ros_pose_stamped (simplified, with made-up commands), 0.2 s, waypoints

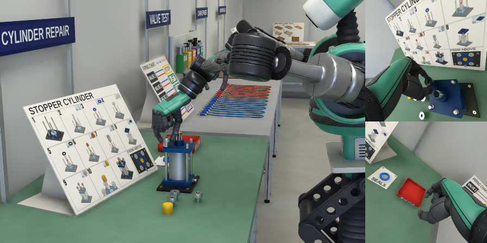R 446 -288 231, 0 0 -100, 100 -1 0, 23, tips 15 20 124, 15 73 125, 6 44 75, -10 40 66, -22 39 60. L 521 132 147, 0 -1 -100, -89 -45 0, 9, tips 14 -29 124, 15 -62 125, 7 -45 63, -10 -43 56, -22 -42 51. Base. Camera 179 1563 525, 20 -96 -22, -98 -20 0
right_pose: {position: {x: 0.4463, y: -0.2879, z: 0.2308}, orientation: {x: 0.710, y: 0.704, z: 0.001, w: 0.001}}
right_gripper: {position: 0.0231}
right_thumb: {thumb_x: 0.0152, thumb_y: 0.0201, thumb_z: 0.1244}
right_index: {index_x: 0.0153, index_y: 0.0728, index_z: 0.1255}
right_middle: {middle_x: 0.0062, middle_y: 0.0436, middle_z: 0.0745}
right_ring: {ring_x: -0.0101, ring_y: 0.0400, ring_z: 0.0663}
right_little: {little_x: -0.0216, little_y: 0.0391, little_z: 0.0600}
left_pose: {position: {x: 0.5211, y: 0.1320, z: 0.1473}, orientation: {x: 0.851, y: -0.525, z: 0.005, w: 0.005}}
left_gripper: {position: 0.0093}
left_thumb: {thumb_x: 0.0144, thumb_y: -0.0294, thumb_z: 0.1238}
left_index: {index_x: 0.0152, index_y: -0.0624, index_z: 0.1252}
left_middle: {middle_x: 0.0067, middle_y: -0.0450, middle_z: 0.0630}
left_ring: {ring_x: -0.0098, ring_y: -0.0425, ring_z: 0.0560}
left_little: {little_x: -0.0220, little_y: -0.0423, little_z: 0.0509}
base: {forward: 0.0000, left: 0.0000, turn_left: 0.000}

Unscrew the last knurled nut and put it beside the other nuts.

right_pose: {position: {x: 0.4468, y: -0.2882, z: 0.2304}, orientation: {x: 0.710, y: 0.704, z: 0.001, w: 0.000}}
right_gripper: {position: 0.0226}
right_thumb: {thumb_x: 0.0154, thumb_y: 0.0201, thumb_z: 0.1244}
right_index: {index_x: 0.0153, index_y: 0.0722, index_z: 0.1252}
right_middle: {middle_x: 0.0069, middle_y: 0.0436, middle_z: 0.0741}
right_ring: {ring_x: -0.0102, ring_y: 0.0401, ring_z: 0.0659}
right_little: {little_x: -0.0214, little_y: 0.0391, little_z: 0.0601}
left_pose: {position: {x: 0.5218, y: 0.1294, z: 0.1480}, orientation: {x: 0.959, y: -0.282, z: 0.002, w: 0.001}}
left_gripper: {position: 0.0000}
left_thumb: {thumb_x: 0.0170, thumb_y: -0.0442, thumb_z: 0.1191}
left_index: {index_x: 0.0181, index_y: -0.0464, index_z: 0.1203}
left_middle: {middle_x: 0.0067, middle_y: -0.0451, middle_z: 0.0631}
left_ring: {ring_x: -0.0099, ring_y: -0.0423, ring_z: 0.0560}
left_little: {little_x: -0.0213, little_y: -0.0415, little_z: 0.0515}
base: {forward: 0.0001, left: -0.0001, turn_left: -0.001}
